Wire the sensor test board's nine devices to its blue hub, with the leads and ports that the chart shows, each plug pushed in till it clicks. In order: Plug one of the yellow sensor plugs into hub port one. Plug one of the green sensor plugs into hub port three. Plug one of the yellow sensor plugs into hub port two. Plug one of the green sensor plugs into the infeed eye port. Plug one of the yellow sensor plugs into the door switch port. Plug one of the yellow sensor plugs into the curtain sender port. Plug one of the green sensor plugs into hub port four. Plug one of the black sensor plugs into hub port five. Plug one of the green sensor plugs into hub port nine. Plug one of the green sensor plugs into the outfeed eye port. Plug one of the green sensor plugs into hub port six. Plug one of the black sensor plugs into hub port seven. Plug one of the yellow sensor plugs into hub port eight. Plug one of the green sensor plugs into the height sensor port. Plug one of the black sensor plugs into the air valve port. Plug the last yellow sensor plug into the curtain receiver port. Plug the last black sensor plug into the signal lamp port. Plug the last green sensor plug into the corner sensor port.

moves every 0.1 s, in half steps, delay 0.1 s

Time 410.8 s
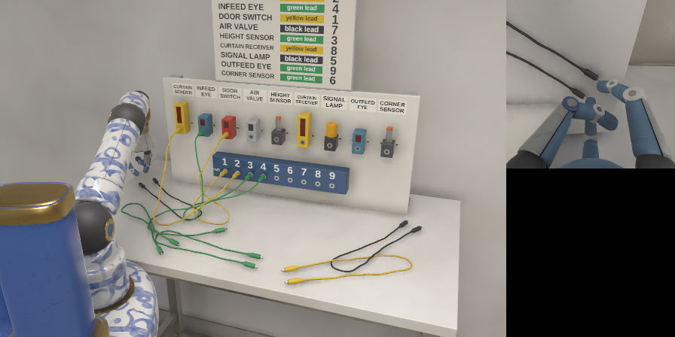C524 R402676649493599507432490573028t500528603i517510647m483510646e418602564

R504508489500498500500
R508520479500496500500
R511534472502494500500
R509540471502494500500
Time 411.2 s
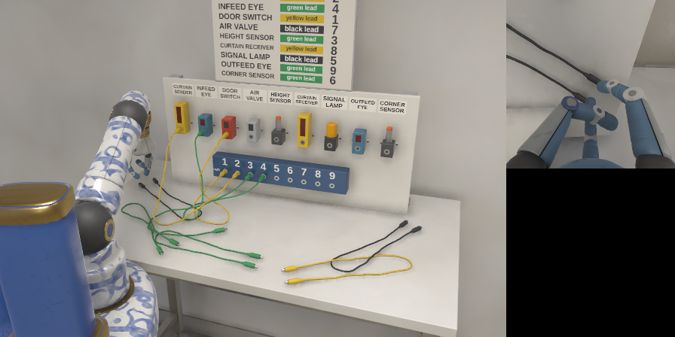C524 R403679646493599507431490572029t500528602i517510647m483510646e420600563

R508534479500496500500
R503524493
R500512500
R500504500
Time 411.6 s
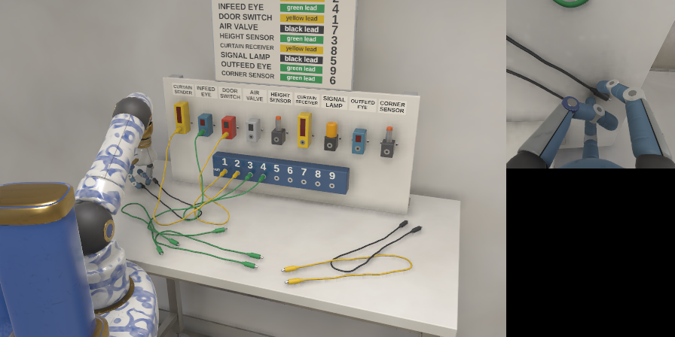C524 R404685643493599508429489570028t500528603i517510647m483510646e423598562

hold
hold
hold
R500502500
hold
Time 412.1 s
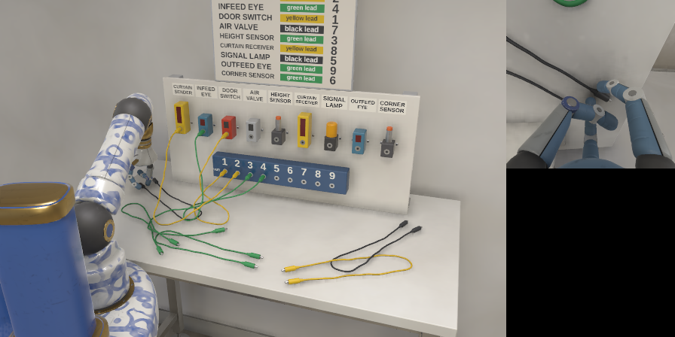C524 R404686643493599508429489570028t500528603i517510647m483510646e423598562

R500504500
R500504500
R500506500
R500504500
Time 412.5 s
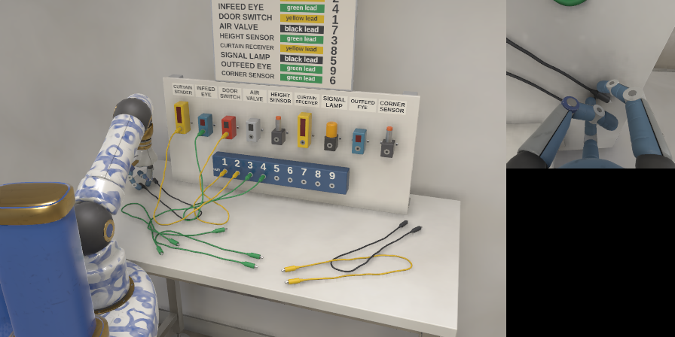C524 R404686643493599508429489570029t500528603i517510647m483510646e423598562

R500500500
hold
hold
Ri499500500
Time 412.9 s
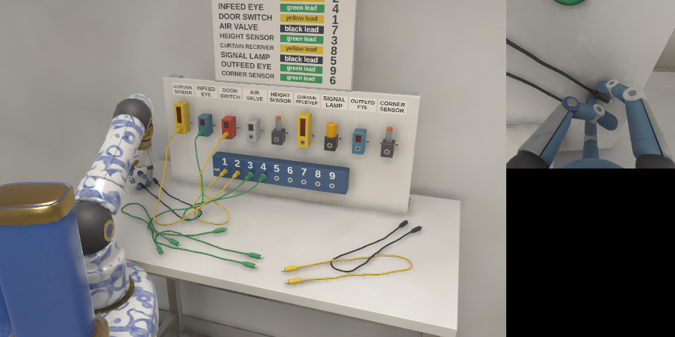C524 R404687643493599508429489570028t500528603i517510647m483510646e423598562

hold
hold
R500498498
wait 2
R500498500i501500500
hold
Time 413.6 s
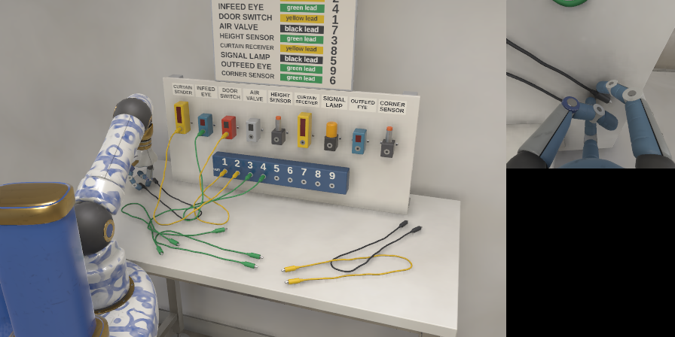C524 R404686643493599508429489570028t500528603i516509647m483510646e423598562

hold
Ri493496501m507496501
Ri485492492m515492492
Ri485492492m515492492
Ri485492491m514492491
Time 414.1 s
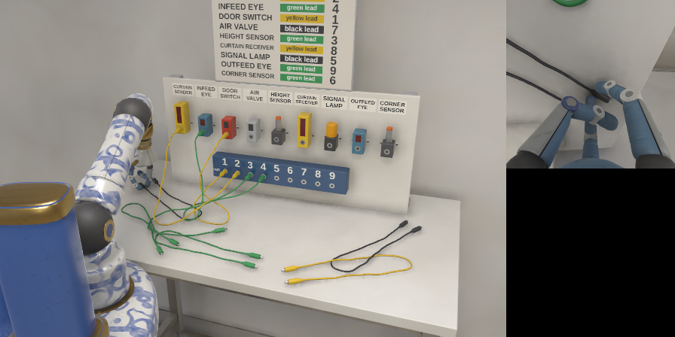C524 R404686643493599508429489570020t500528603i511506646m489506646e423598562

Ri486493490m514493490
Ri485495490m515495490
Ri486498491m515498491
Rt500500498
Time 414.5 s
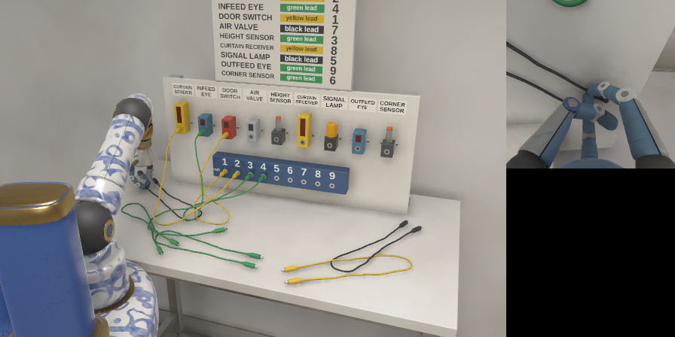C524 R404686643493599508429489570013t500528603i507500642m492500642e423598562

Rt500499497
hold
hold
hold
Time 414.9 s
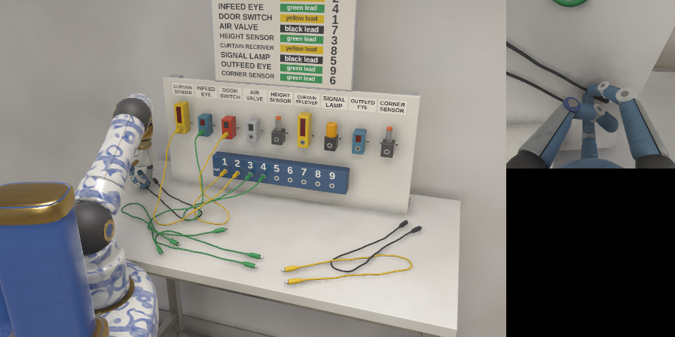C524 R404686643493599508429489570012t500527600i507499642m492499642e423598562

R500490500
R500480498
R498462487500504500500
R497448473500512500500
R496434448500522500500
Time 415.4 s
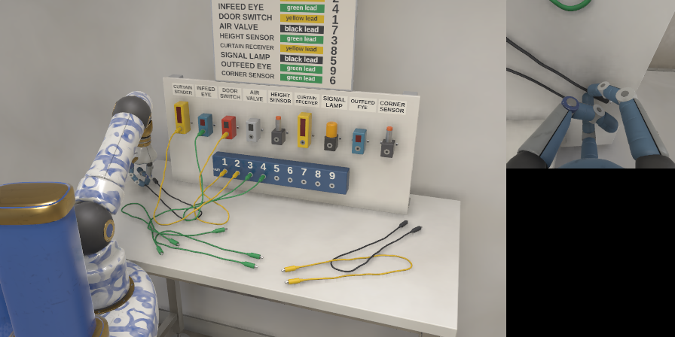C524 R404682642493599508430489571012t500527600i507499642m492499642e423595561

R495428428498530500500
R497424408498536500500
R503424399498540500500
R514424395496538499500
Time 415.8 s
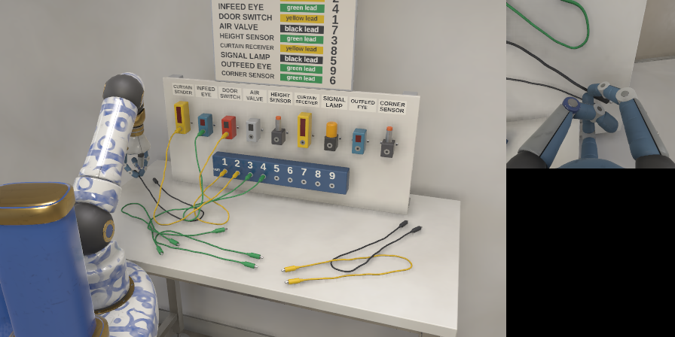C524 R402668628495599509445489583012t500527600i507499642m492500642e422577547

R524424397496534499500
R541426402496530499500
R558430409496524501500
R578438423496516501500
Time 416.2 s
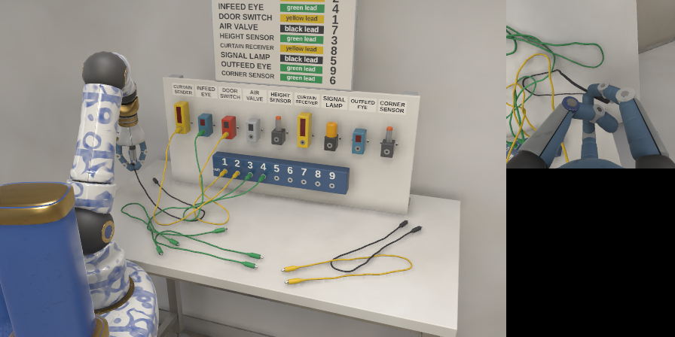C524 R407652607497599510468490594012t500527600i507499642m493500642e420560525

R593446436496512499500
R607458453
R616468467498504500500
R624480481
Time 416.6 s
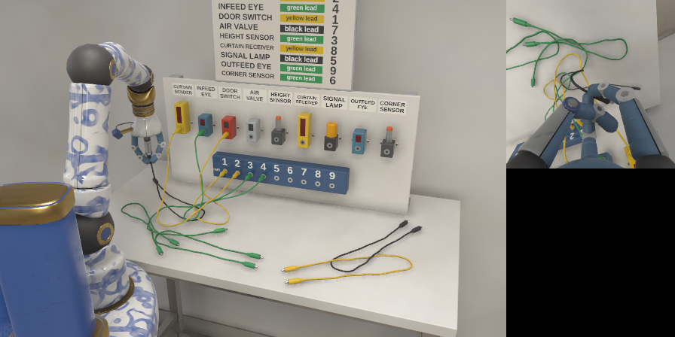C524 R423642594498600510477490597012t500527600i507499642m493500642e420554509

R628490490498504500500
R631500498498506500500
R631508504498510500500
R629516508498514500500
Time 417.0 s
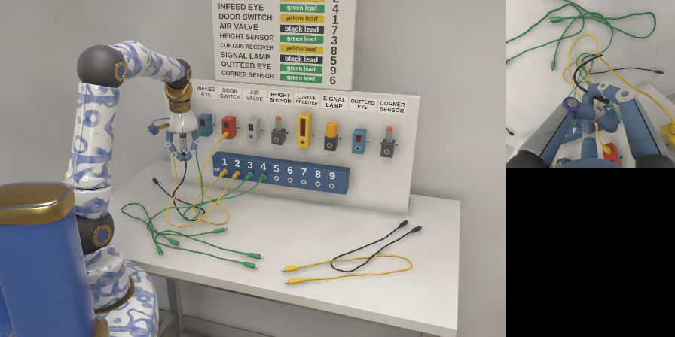C524 R452638590498600509480491597012t500527600i507499642m492500642e426555510

R628520510500518498500
R626526512500522498500e566536537
R625530516500526498500
R625534517500534498500
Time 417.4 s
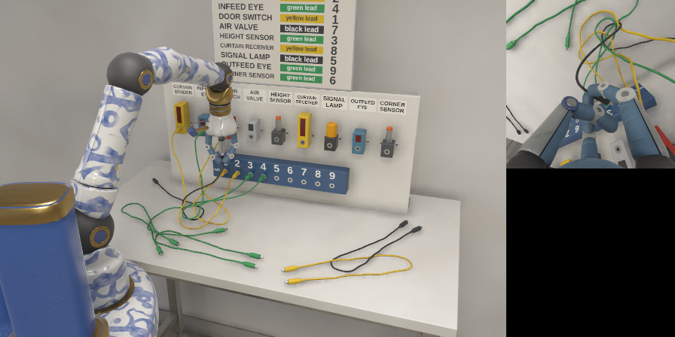C524 R479642591498600508492492599012t500527600i507500642m492500642e439562518

R621538517498538498500
R614542520498538498500
R601544523500536498500
R576542527501530496500
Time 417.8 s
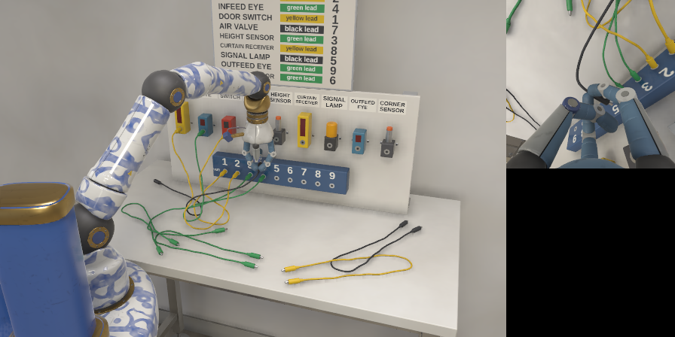C524 R502649594500600507514493599012t500527600i507500642m492500642e453575528

R552536528501522496500
R527526528
R512516521
R504506511
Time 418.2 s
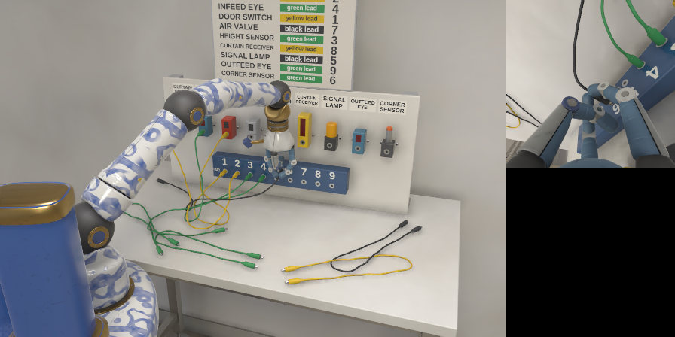C524 R517658599502600506532494594012t500527600i507500642m492500642e461587536

hold
hold
hold
hold
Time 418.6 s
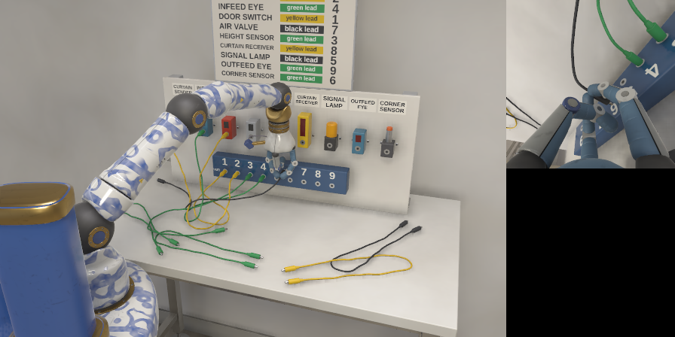C524 R518659601502600507532493594012t500527600i507500642m492500642e461589537

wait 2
R493506503
R488514508500502500500
R483524515
R479528516
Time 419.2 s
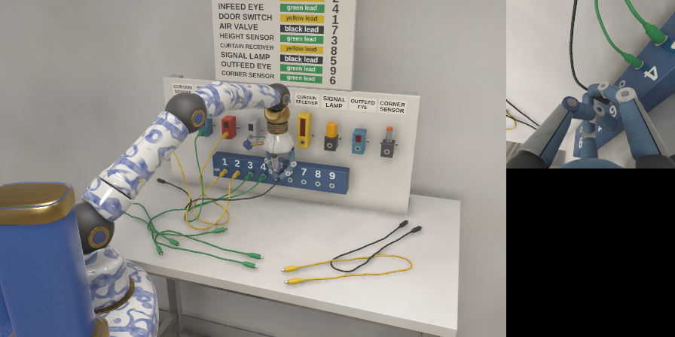C524 R517660601502600507533493594012t500527600i507500642m492500642e461588537

R476528518
R479526516500502500500
R483522513
R488516508
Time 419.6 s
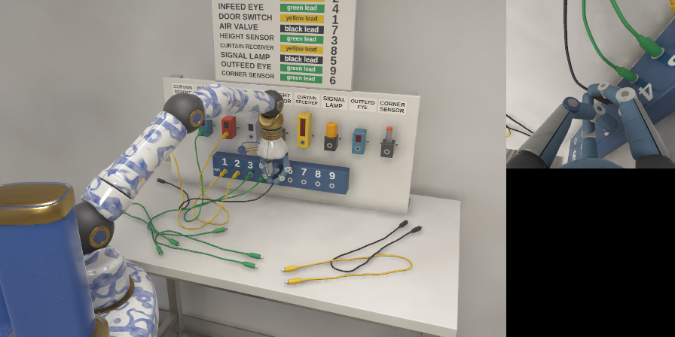C524 R512666605502600506534493594012t500527600i507500642m492500642e459589539

R497510506
R505506507
R507506507
R507506505502500500500
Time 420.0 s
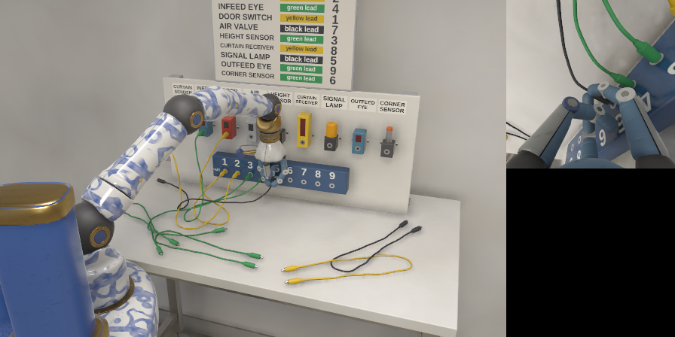C524 R511669607502600506534493594012t500527600i507500642m492500642e459591540

R505500505504500499500
R503496507509500498500
R499494508515500495500
R499492508520500494500
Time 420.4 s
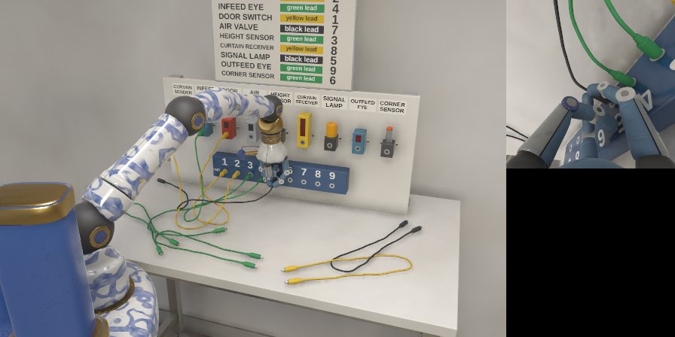C524 R512669608503600509534490594012t500527600i507498641m493499641e460591540

R501492506513500494500
R501494504507500497500
R501498504
hold
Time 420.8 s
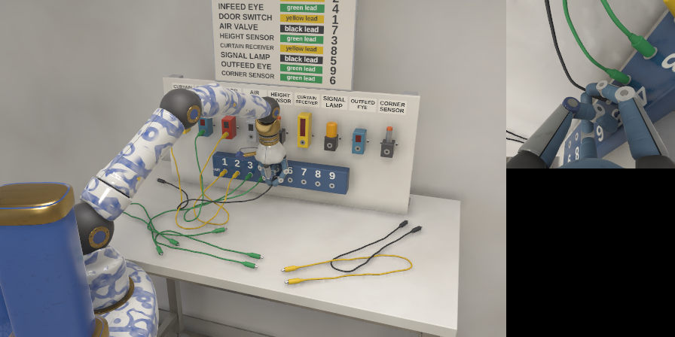C524 R512668609506598518534481592013t500527600i508496641m492497641e458586536

R501498504502500498500
R503496507513500494500
R504492509524500492500
R504490513520500494500
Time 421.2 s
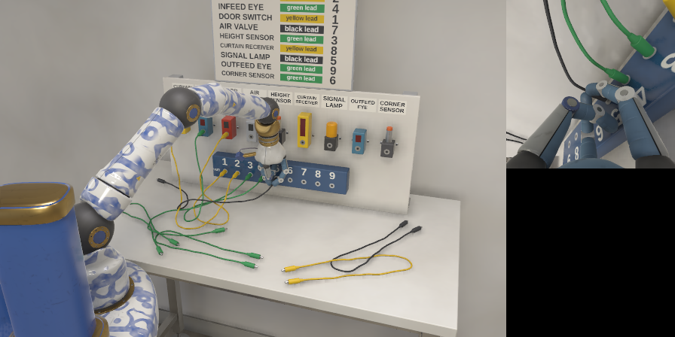C524 R512668609508598521533478592014t500527600i508496640m493496641e458584535

R505494515
R505498519
R505498517
Rt500500499
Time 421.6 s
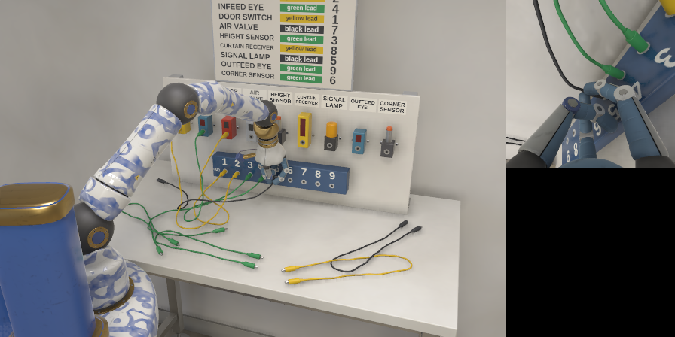C524 R513667610510595528533470590016t500527600i508492639m492493639e458582533

hold
R500498508
Rt500500501
R501498506
R498498498
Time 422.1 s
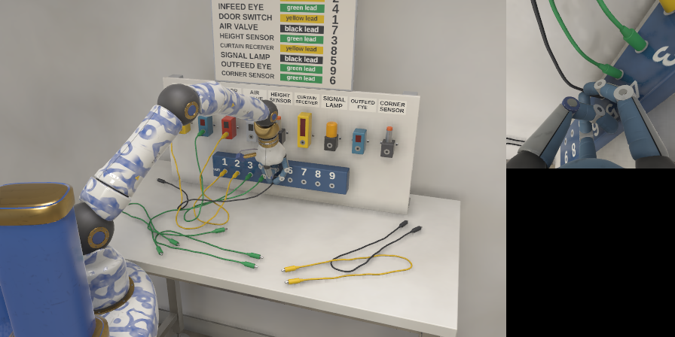C524 R513667611510595528533470590016t500527599i508493639m492493639e458582533

R494498489
R494498489
hold
hold
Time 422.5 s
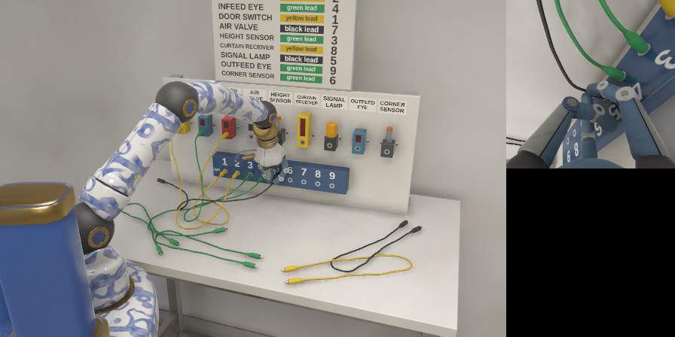C524 R513667609511595529533469589012t500527600i508498641m492499642e457580532

hold
Rt500500499i508504500m492504500
Ri507504500m493504500
Rt500501500i507504499m493504499
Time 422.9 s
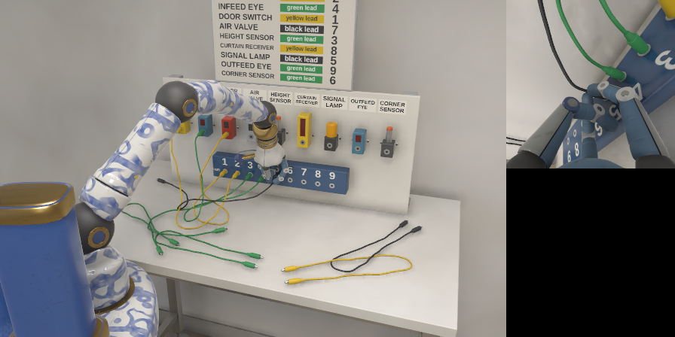C524 R512667609510595529533469589013t500527600i508499641m492499641e457580532

Rt500501501i510507502m490507502
Rt500501501i506507504m494507504
Rt500500502i502505504m499505504
Rt500500502i498503503
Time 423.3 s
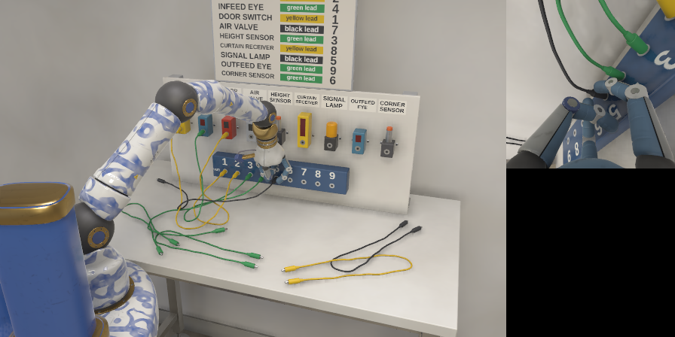C524 R512667609511595529532469589026t500528600i517504641m483505642e457580532

Ri498501502m502501502
Rt500500499i499501502
Rt500499497
Rt500499498
Rt500500499
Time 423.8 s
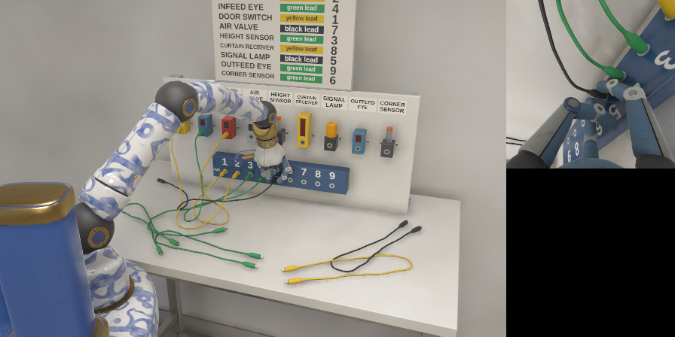C524 R512667609511595529532469589028t500528600i517509647m483509646e457580532

hold
R499494496t500500501
R496486489
R487470485t500500502
R476454485502502500500t500501502
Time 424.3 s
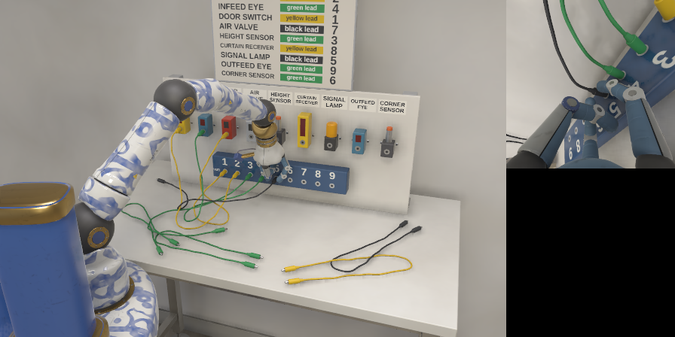C524 R512665608511595529532469589028t500528600i517509647m483509646e457579531

R460432495504506499500
R446416504504508499500
R432406518502508498500
R421404528502510498500
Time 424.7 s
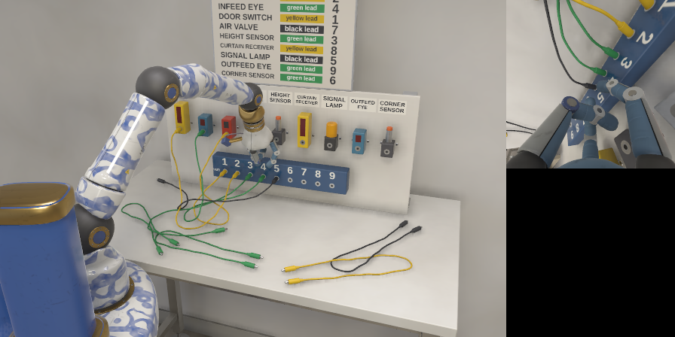C524 R503650608513594531536466587029t500529602i517509647m483509646e449570526

R412406532504510499500
R406408533504508499500
R402416532504508499500
R398424536504508499500
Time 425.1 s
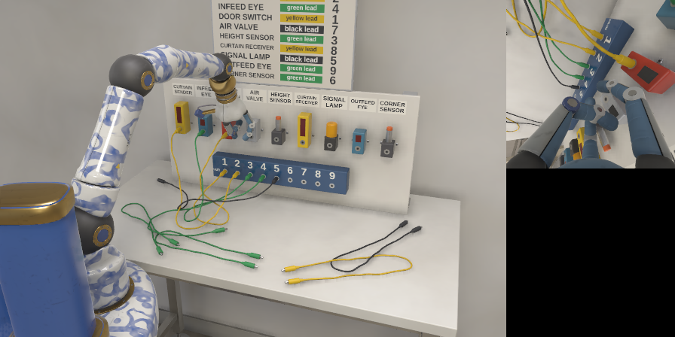C524 R484630615516593533541463583029t500529602i517509647m483509646e436563523

R391434536504508499500
R387442538502508498500
R383458539502508498500
R380476542505508497500
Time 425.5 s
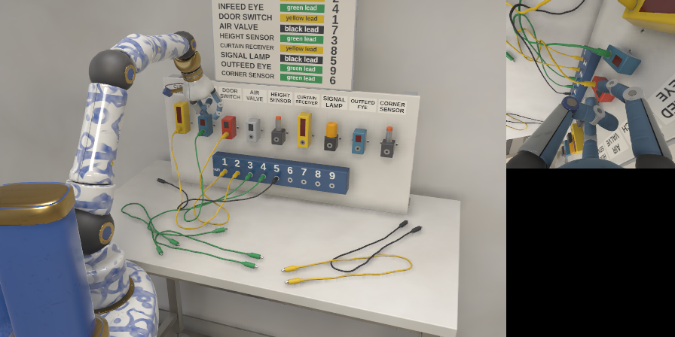C524 R461617623520592535545460580029t500529602i517509647m483509646e426560522

R379498546505508497500
R381516549505508497500
R391542551505508497500
R401562550507510497500e467526545
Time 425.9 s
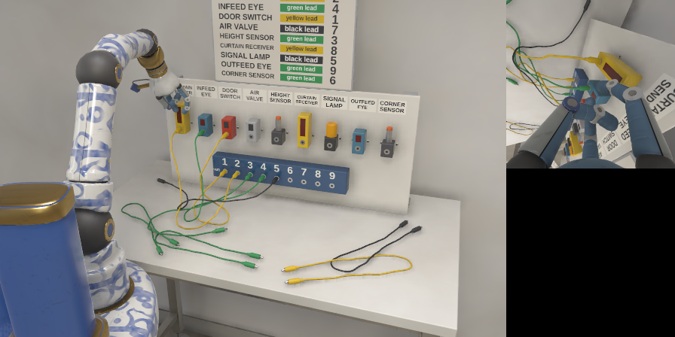C524 R436618633524590536549457575029t500529602i517509647m483509646e417561527

R417582551507512497500e468532551
R433596552507514495500
R449608553507514495500
R462616552509514494500
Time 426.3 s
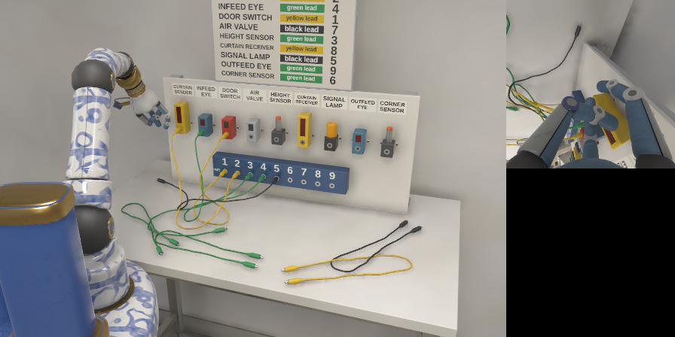C524 R420636644530588537555452569029t500529602i517509647m483509646e410568538

R476622550509516494500
R486622550509518494500
R497612546509516494500
R503596537507514493500
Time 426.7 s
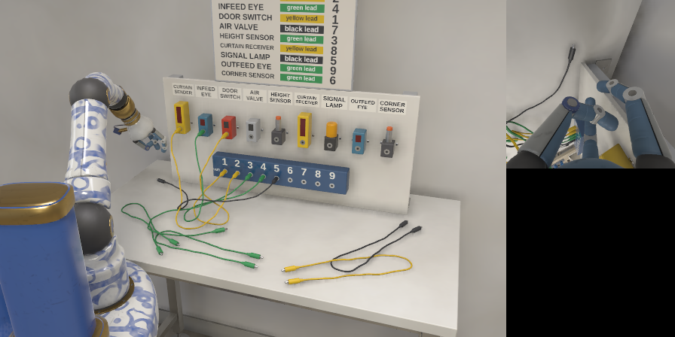C524 R415658653537585537560448560029t500529602i517509647m483509646e401582552

R505568527507510495500
R505544517505506497500
R505520507
hold
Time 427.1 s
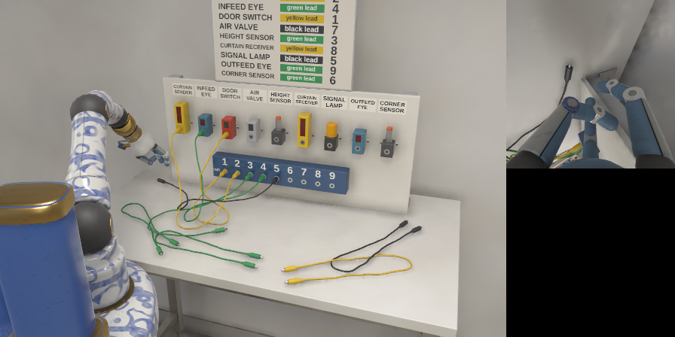C524 R416674659543582537563443553029t500529602i517509647m483509646e397594560

R502500500
hold
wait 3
R497486493503500496500
R494470487505500495500
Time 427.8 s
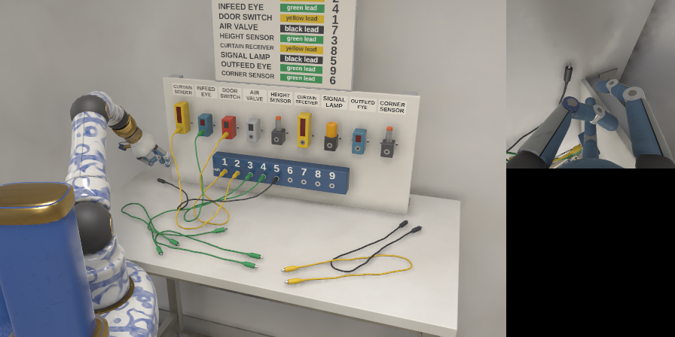C524 R416674660543582537563443553029t500529602i517509647m483509646e397595560

R492454478508500491500
R493452474510500488500
R495474483511500486500
R500508498508500487500
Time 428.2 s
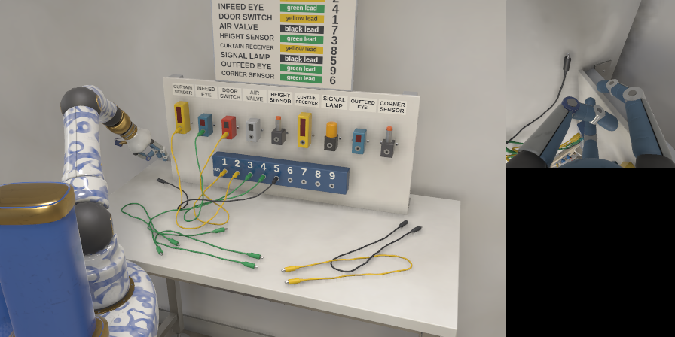C524 R415666656548577542559436550029t500529602i517509647m483509646e393587554

R505552515506500491500
R508578522505500493500e486552530
R507580518
R504566509
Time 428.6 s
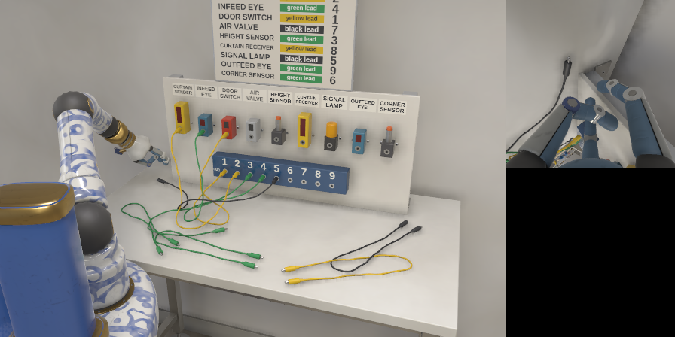C524 R416674658553571546554430547029t500529602i517509647m483509646e388593556

R502546502
R500526502
R500512500
hold
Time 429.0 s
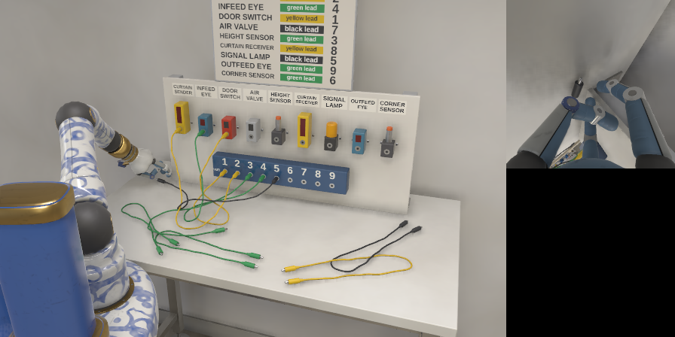C524 R416684659554571546554429546029t500529602i517509647m483509646e387599560

hold
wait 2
R500502500
R500506500
R500508500
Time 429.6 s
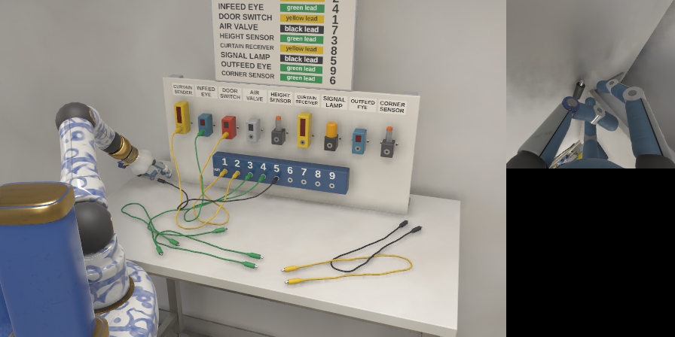C524 R416686659553571546554429546029t500529602i517509647m483509646e387600560

R500508500
R500508500
R500508500
R500508500
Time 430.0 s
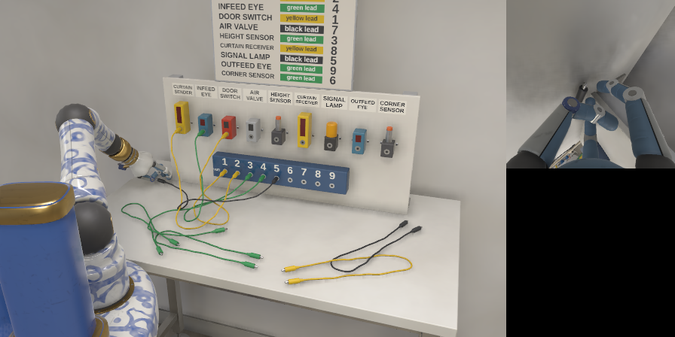C524 R416687659553571546554429546029t500529602i517509647m483509646e387601560

R500508500
R500508500
R500508498
R502498500i500499500m501500501
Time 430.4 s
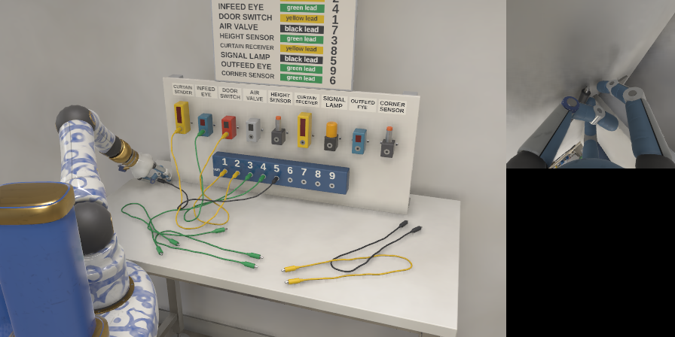C524 R416689659553571546554429546029t500529602i517510647m483510646e386602560

R502498500i499497500
Ri499497499
Ri499499500
Ri499499499
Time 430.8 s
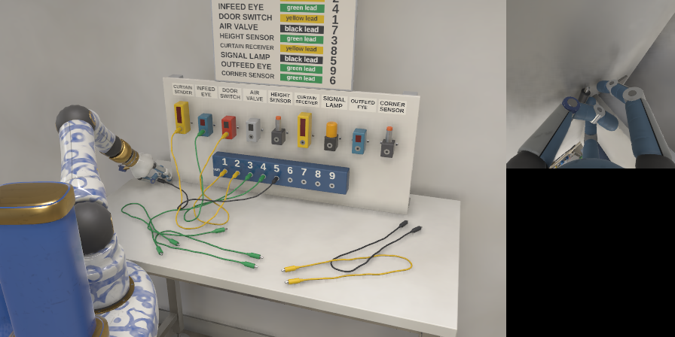C524 R416689659553571546554429546029t500529602i517510647m484510647e386602560

Rm500500499
R497500495
R492498486
R487498481i501499500
Ri501500500
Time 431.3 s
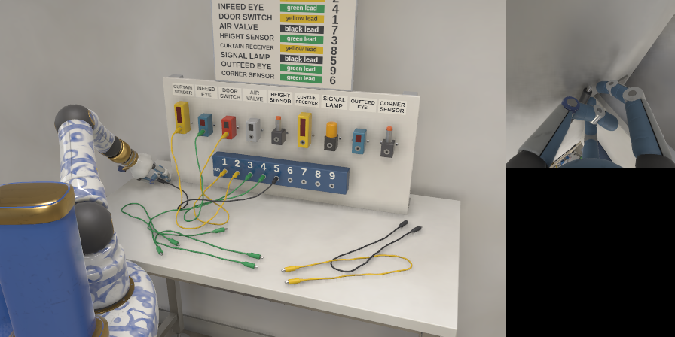C524 R415689658553571546554429546028t500529602i516509646m484510646e385601560

hold
hold
R487498481
R472498464
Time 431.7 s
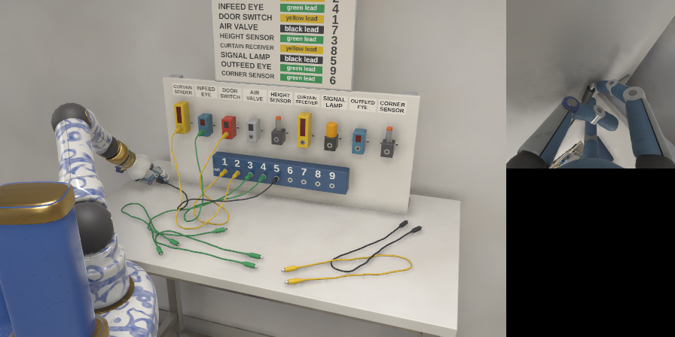C524 R414689656553571546554429546028t500529602i517509646m484510646e384600559

R464498454
R464500453
R466494455
R469484462
